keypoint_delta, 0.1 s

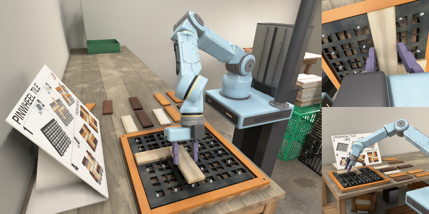R 89 374 445, 3 91 -41, -94 -11 -31, 45. Base. Camera 1304, 0 44 90, 100 0 0

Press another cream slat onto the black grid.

R500501499490498498508500504 B500500500
